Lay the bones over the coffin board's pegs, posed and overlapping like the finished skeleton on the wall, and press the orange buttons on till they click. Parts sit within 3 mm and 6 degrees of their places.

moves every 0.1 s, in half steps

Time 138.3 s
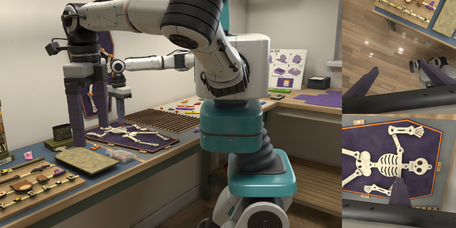C516 R438607619499600500432500573000e512539634 L453558436500600500518500598128e509493387

R503540501
R503542501
R503540501
R503532501
R503520501
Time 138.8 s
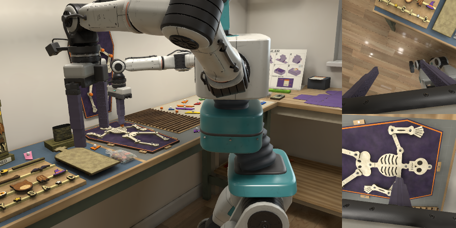C516 R438607619499600500432499573000e512539634 L453559436500600500517500598128e509493387

R503512501
R501506502
R500504500
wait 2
R500500500
R501494502
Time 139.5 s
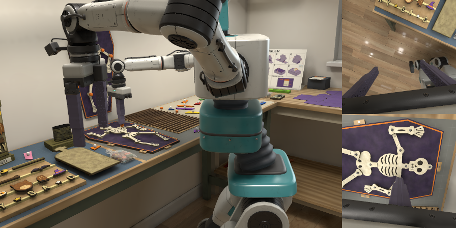C516 R439607619500600500432500573000e512539634 L452558436500600500517500598128e510493387

R507482510
R516470518
R537458540
R554452560500500500530
R569464575e572476539
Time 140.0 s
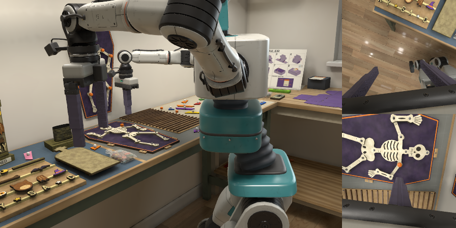C516 R448597629499600500432500573000e520535640 L452558436500600500517500598128e509493387

R575484583
R578496583
R578500583
R576500584
R577500586
